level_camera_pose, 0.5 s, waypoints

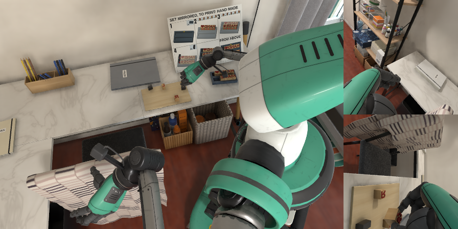R 16 877 826, -52 76 39, -59 1 -81, 8, tips 15 31 124, 16 65 125, 7 43 66, -9 41 58, -21 41 53. L -259 602 189, -72 60 36, 28 -22 93, 96, tips 15 12 123, 21 -106 124, 4 -106 125, -13 -107 122, -28 -104 102. Base. Camera 981, -4 81 58, 100 5 0
R504719457448576539441501419008t500500500i500500500m500500500r500500500l500500500 L435651297428560536528478593096t500500500i500500500m500500500r500500500l500500500 B500500500

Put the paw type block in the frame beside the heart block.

R505712463474566570406501465000t501510497i501490497m500501498r499501499l500501499
